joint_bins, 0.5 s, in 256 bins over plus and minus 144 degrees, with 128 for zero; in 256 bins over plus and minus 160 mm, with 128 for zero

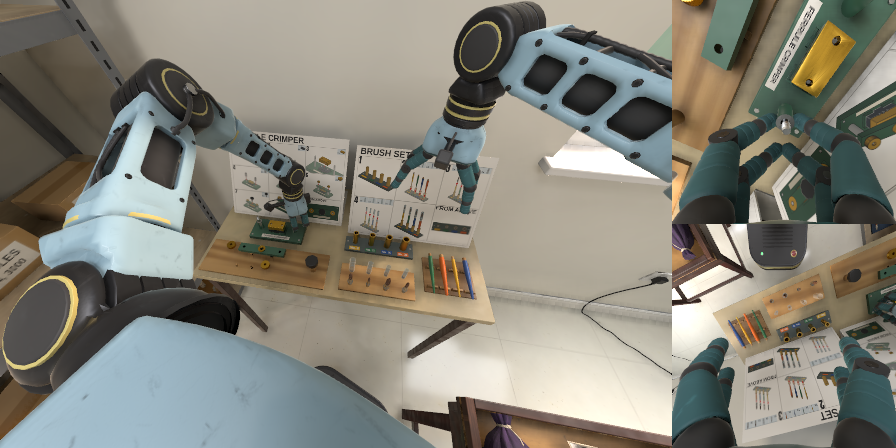R joints 109 2 -92 65 108 -97 -26, 487 47 368, 0 0 -100, 0 100 0, 112, tips 19 -66 131, 19 66 131, -19 66 131, -19 -66 131. L joints -66 139 13 86 128 -36 -117, 469 396 58, -1 -1 -100, 62 78 -1, 13, tips 19 16 132, 19 -14 131, -19 -8 131, -19 5 131. Torso joints 767. Base. Camera 120 42 661, 53 32 -78, 51 -86 0

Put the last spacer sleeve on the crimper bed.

128 128 128 128 128 128 128 255 128 128 128 128 128 128 128 128 128 128 128 128 129 134 121 128 142 132 120 0 128 128 128 128 128 128 128 128 128 128 129 128 127 128 128 128
